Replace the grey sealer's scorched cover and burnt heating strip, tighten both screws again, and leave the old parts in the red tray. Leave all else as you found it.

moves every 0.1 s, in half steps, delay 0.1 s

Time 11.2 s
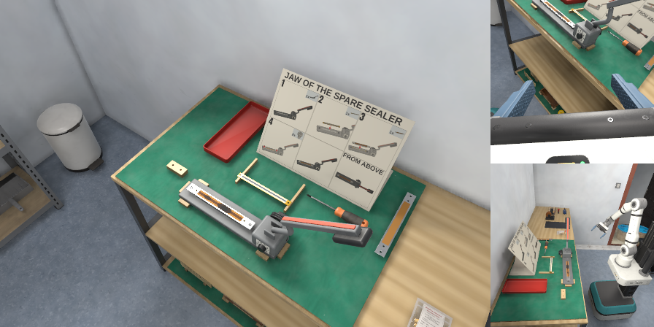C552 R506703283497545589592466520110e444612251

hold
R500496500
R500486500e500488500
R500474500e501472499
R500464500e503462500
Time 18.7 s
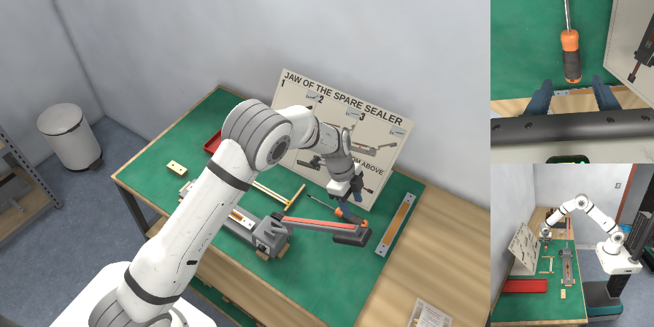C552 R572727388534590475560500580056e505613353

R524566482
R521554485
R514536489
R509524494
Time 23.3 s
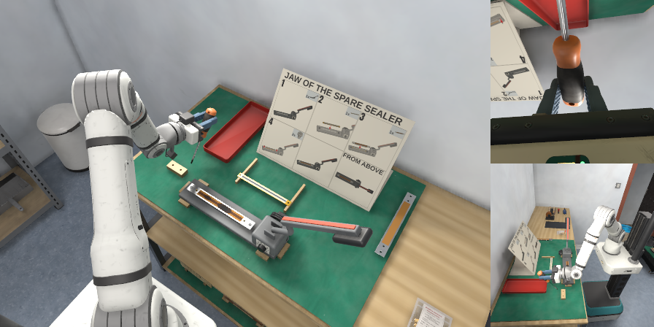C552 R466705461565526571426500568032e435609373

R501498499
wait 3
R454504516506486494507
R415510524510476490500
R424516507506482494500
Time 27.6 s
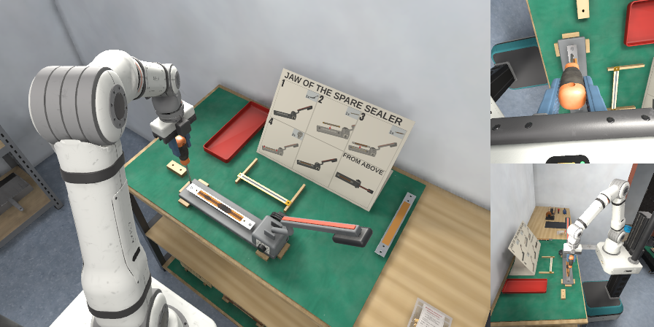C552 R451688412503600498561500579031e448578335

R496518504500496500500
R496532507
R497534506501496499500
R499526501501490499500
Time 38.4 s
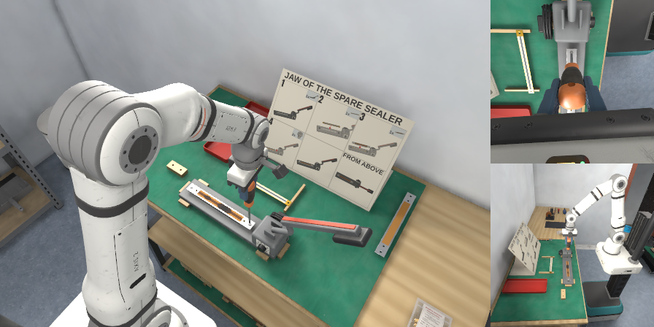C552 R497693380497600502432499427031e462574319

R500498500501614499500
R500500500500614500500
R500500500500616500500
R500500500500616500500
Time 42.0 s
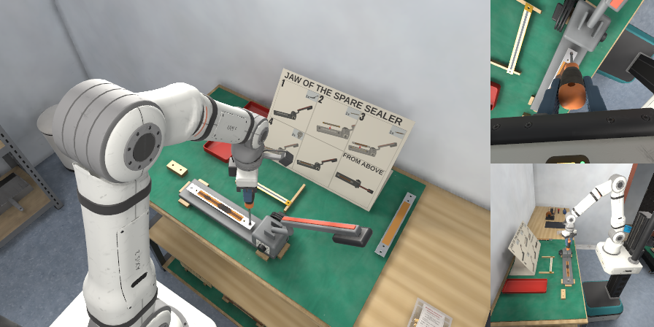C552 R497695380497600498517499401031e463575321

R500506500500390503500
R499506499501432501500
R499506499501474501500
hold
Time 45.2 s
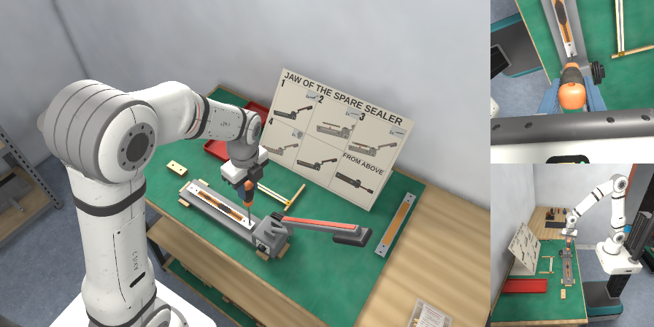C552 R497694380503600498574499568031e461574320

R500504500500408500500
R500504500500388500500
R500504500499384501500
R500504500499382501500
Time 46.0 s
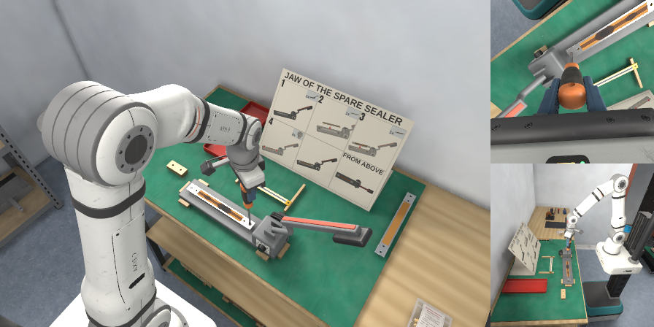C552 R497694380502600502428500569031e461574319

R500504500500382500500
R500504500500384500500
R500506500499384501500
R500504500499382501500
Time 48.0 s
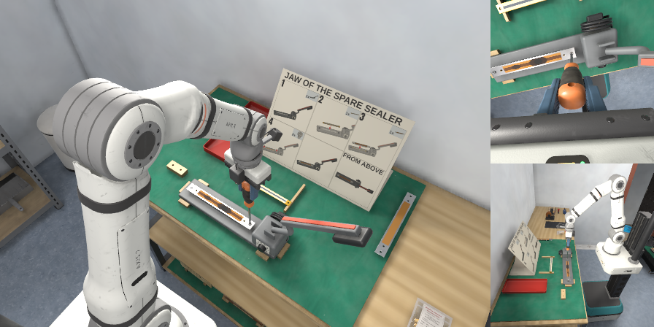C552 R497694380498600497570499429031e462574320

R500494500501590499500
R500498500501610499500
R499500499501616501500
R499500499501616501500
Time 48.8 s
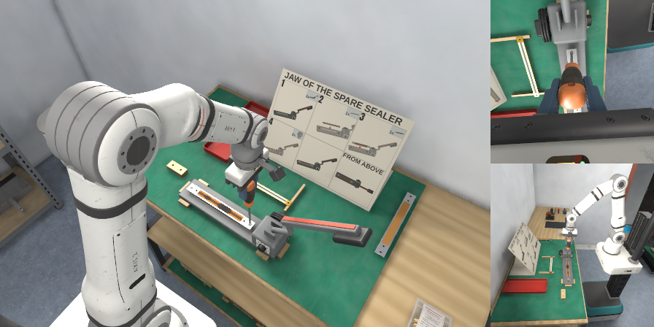C552 R497693380498600502418499443031e461574318

R500500500501616499500
R500500500501614499500
R500498500500614500500
R500498500500616500500
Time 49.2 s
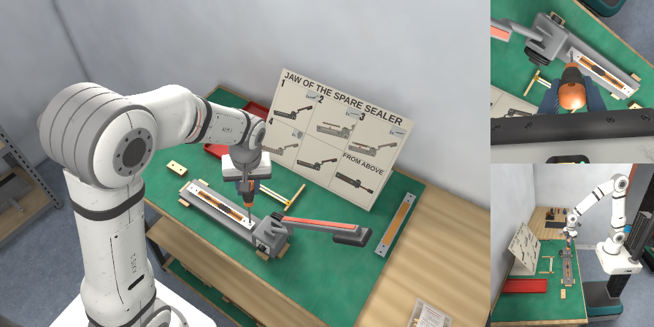C552 R497693380500600503401500515031e461573317

R500500500501616499500
R500500500501616499500
R500500500503616500500
R500500500503614500500
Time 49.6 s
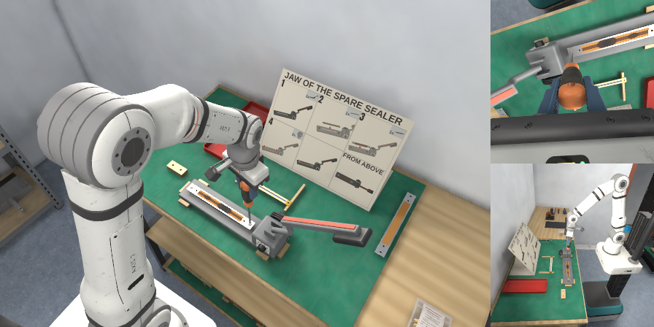C552 R497693380503600502458499591031e460573318

R500498500501614499500
R500498500500616500500
R500500500500616500500
R500500500501616499500
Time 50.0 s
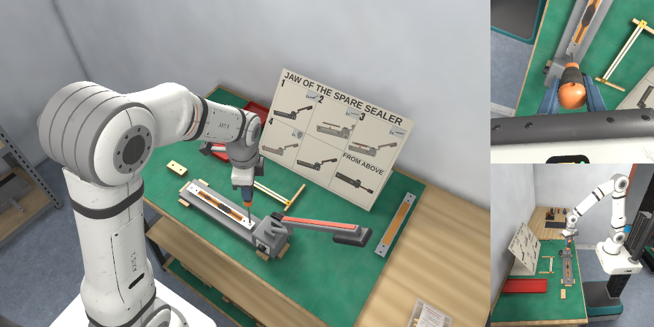C552 R497693380504600499531500595031e460574319

R500500500501608499500
R500506500501568499500
R500514500500516500500
R500512500500454500500
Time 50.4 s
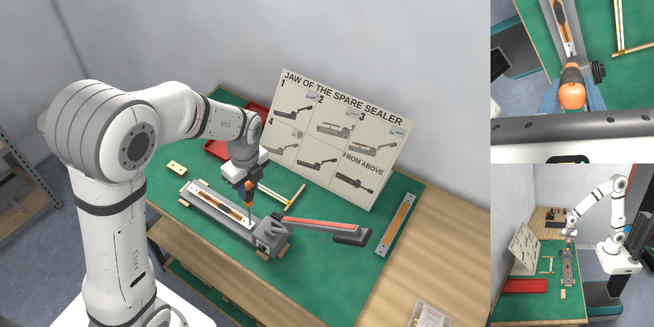C552 R497694380503600497570500572031e461574320

R500506500500408500500
R500504500500388500500
R500504500499384501500
R500504500499382501500
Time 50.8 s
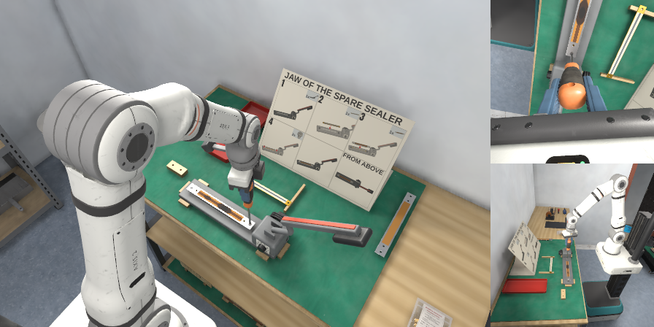C552 R497694380504600500506500600031e461574319

R500504500500382500500
R500504500500384500500
R500504500499384501500
R500504500499382501500
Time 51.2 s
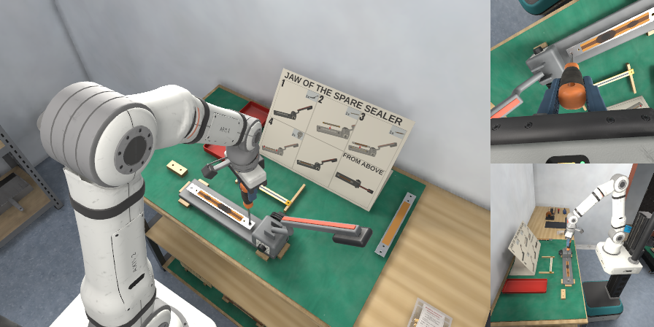C552 R497694380502600503428500569031e461574318

R500504500499382501500
R500506500500382500500
R499506501500382500500
R499506501500384500500
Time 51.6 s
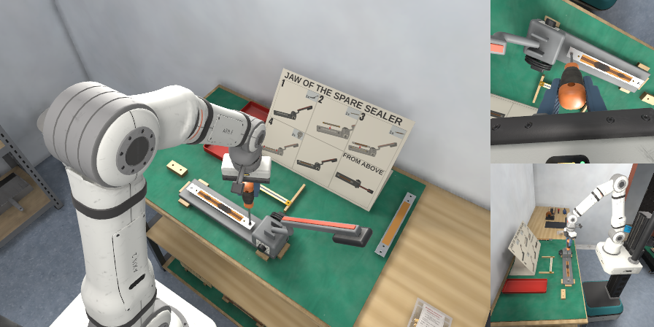C552 R497694380499600503401500489031e461574319

R500504500499384501500
R500504500499382501500
R500506500500382500500
R499504499500382500500
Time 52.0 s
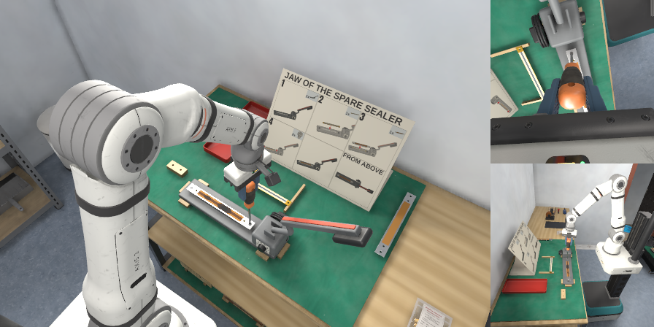C552 R497694380497600501444499417031e462574320

R500504500500382500500
R500504500499384501500
R500504500499384501500
R500504500499382501500
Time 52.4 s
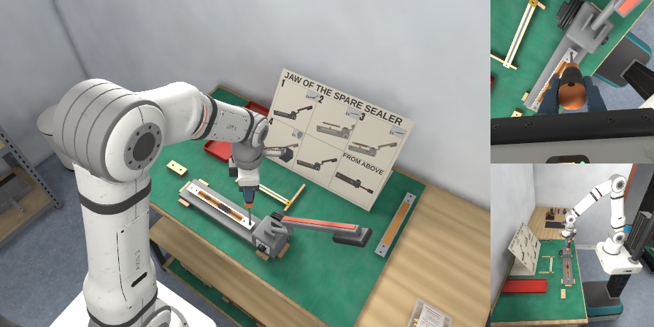C552 R497694380498600497537499407031e462575321

R500504500501390501500
R500504500501430501500
hold
R499504501500494500500
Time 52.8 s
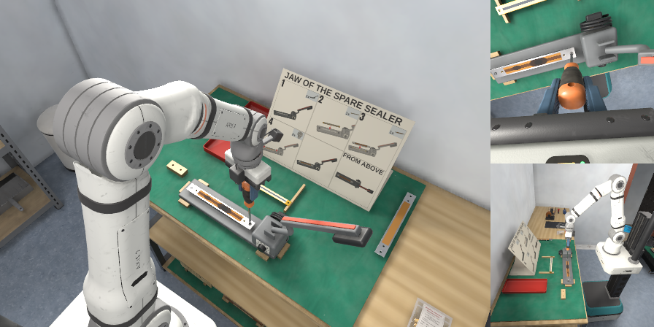C552 R497694380498600497571499430031e462575321

hold
hold
R500496500501500501500
R500488500501508501500
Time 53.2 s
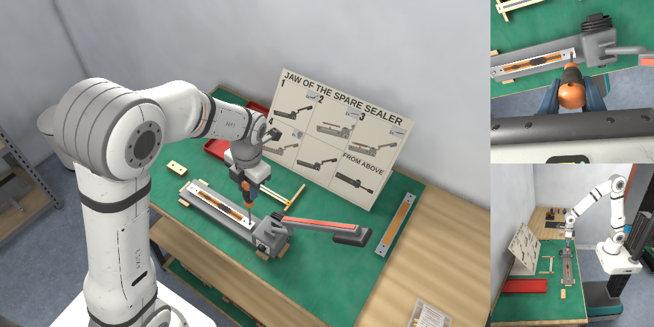C552 R497694380499600496572499430031e462575321

R500488500501548501500
R499494499500590500500
R500500500500610500500
R500500500501614499500
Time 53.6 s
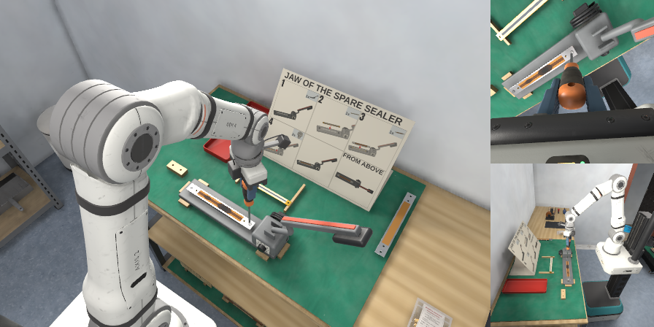C552 R497693381496600498523499403031e462574320

R500500500501616499500
R500498500501616499500
R500500500500616500500
R499500499500616500500
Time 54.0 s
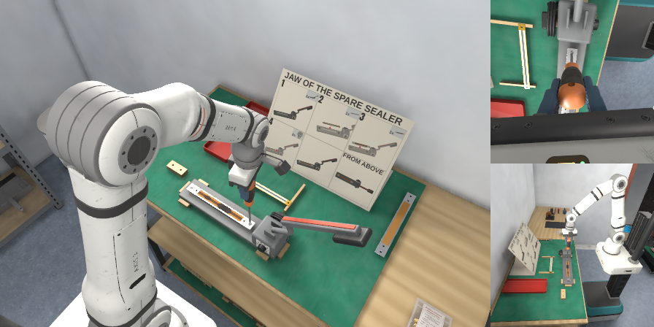C552 R497693381497600502440500420031e461574318

R500498500501614499500
R500498500501614499500
R500500500500616500500
R500500500500616500500
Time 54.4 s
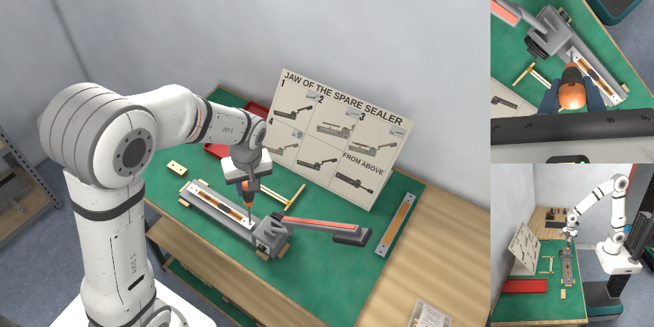C552 R497693380500600503400500494031e461573317

R500500500501614499500
R500498500501614499500
R500498500503616500500
R500500500503616500500
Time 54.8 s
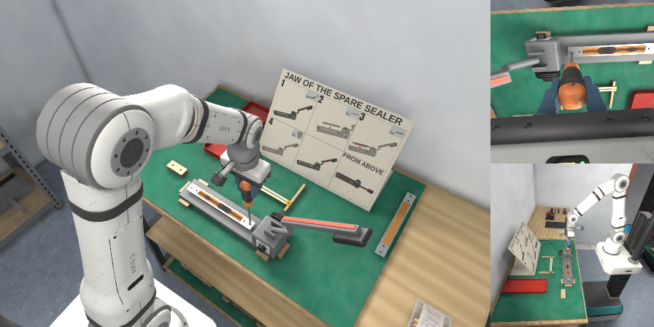C552 R497693381503600503431500572031e460573317

R499500499500616500500
R500500500500616500500
R501500501501616499500
R501498499501616499500
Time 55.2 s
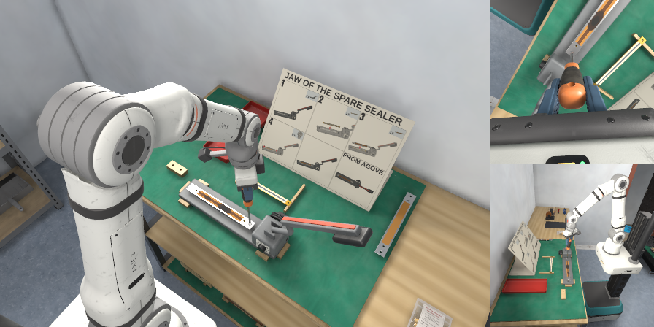C552 R497693381504600500511500599031e460574318

R499498499503614500500
R500500500503606500500
R500508500500568500500
R500514500500518500500
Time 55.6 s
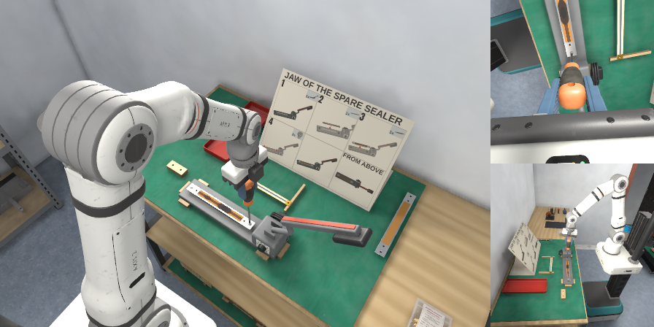C552 R497693380503600498573500568031e461574320

R500512500500456500500
R500504500500408500500
R500504500499388501500
R500504500499384501500
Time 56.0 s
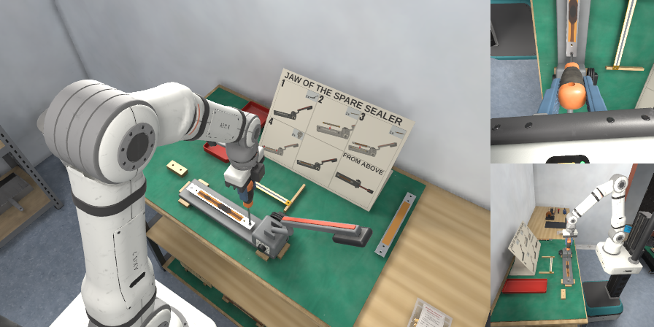C552 R497694380504600499528500596031e461574319

R500504500500382500500
R500504500500382500500
R500504500499382501500
R500504500499382501500
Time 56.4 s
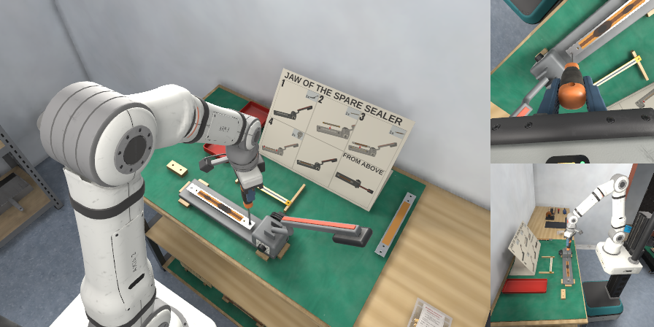C552 R497694380502600502436500577031e461574318

R500504500500382500500
R499504501500382500500
R499504501500384500500
R499504501499384501500
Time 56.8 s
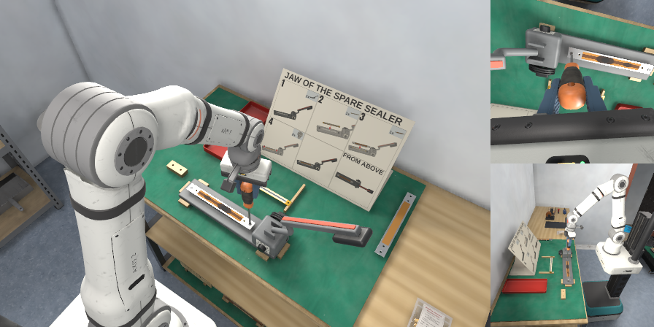C552 R497694380500600503401500511031e461574318

R500504500499382501500
R500504500501382501500
R500504500501382501500
R499504501500382500500
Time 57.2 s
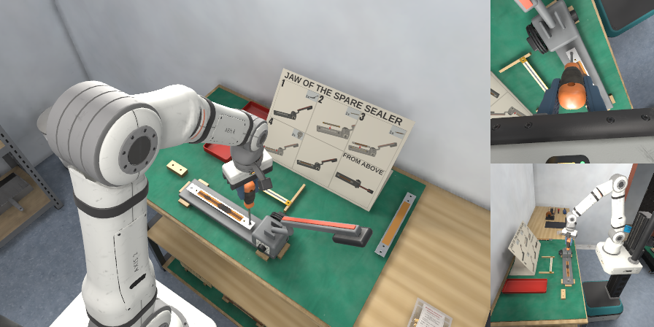C552 R497694380497600502427500431031e462574319

R499504501499382501500
R500504500500384503500
R500504500500384503500
R499504499501382501500
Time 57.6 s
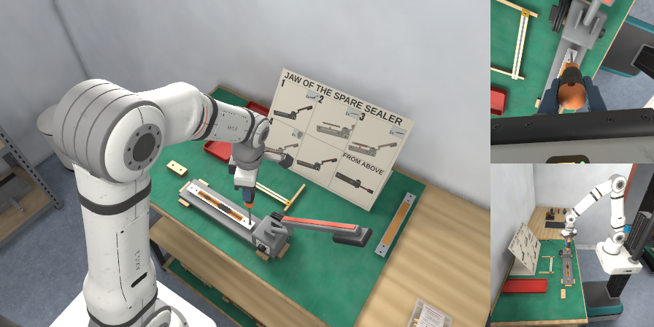C552 R497694380497600499505499400031e463574321

R499504499500382500500
R500504500499390501500
R500504500499430501500
hold
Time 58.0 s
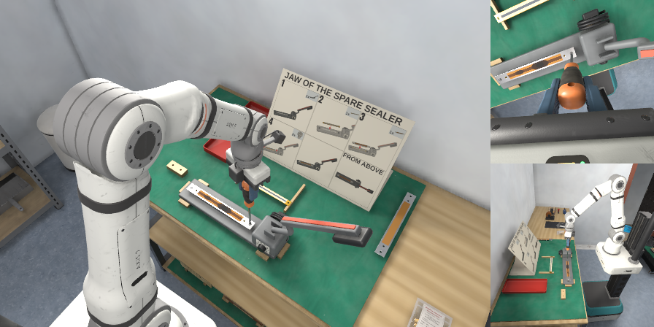C552 R497694380498600496570499429031e462575321

hold
hold
R500496500
R500488500501506501500
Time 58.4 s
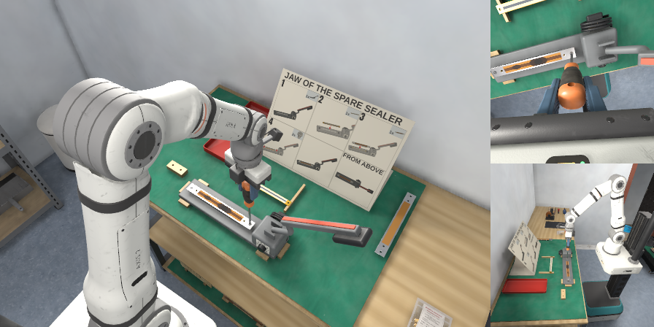C552 R497694380498600497571499430031e462575321

R499488499501546501500
R499494499501590499500
R500500500500612500500
R500500500500614500500
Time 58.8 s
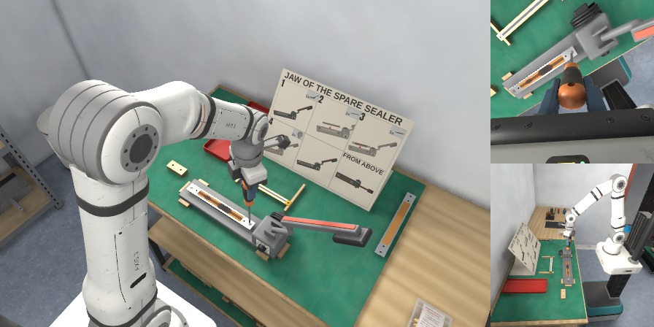C552 R497692380496600499523500403031e462574319

R500500500501614499500
R500500500501616499500
R500500500500616500500
R500498500500616500500
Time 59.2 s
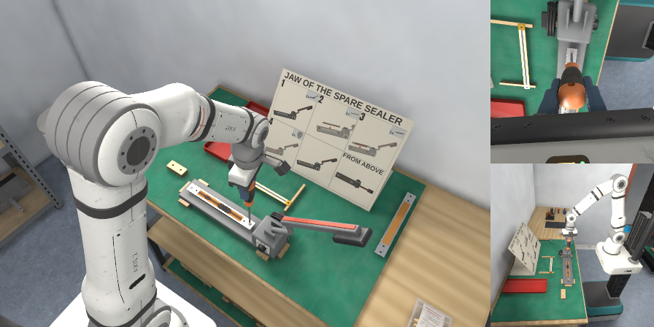C552 R497693380497600502440500420031e461574318

R500498500501614499500
R500498500501614499500
R500500500500616500500
R500500500500616500500
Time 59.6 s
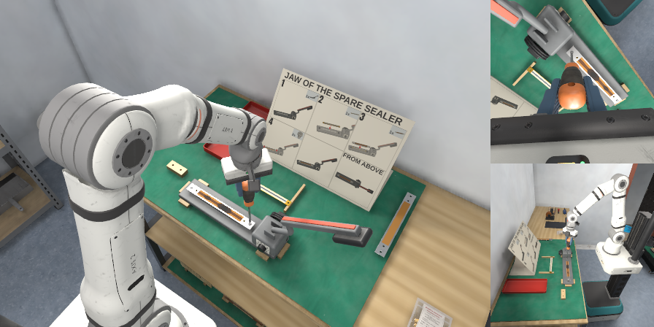C552 R497692380500600503400500494031e461573317

R500500500501614499500
R500498500501614499500
R500498500501616501500
R500500500501616501500
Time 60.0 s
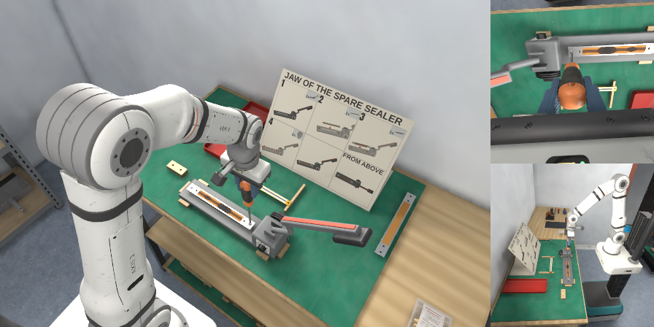C552 R497692381502600503431500572031e460573317

R500500500501616499500
R500500500501616499500
R500500500501616499500
R500500500501616499500
